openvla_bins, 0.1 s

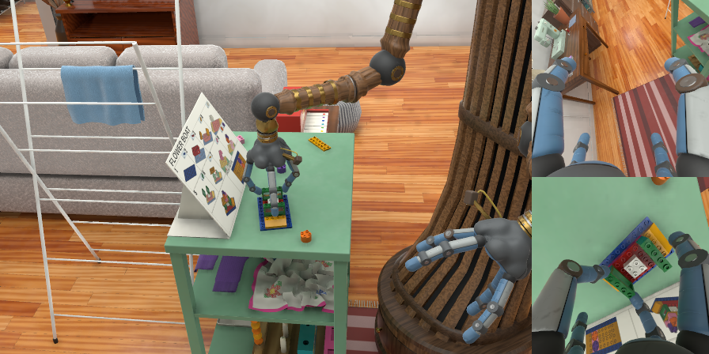R 18 36 1782, 7 83 56, -100 10 -2, 57, tips 0 -39 178, 116 0 176, 0 38 177, -116 0 177. L 344 211 1108, -71 62 34, -17 -61 77, 195, tips 0 110 179, 110 0 179, 0 -110 179, -110 0 179. Base. Camera 1869, -7 -82 -57

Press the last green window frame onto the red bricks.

128 127 128 128 128 128 73 128 126 128 128 128 128 128 130 128 128 128 128 128 128 128 128 128 128 255 128 128 128 128 128 128 128 128 128 128 128 128 128 128 128
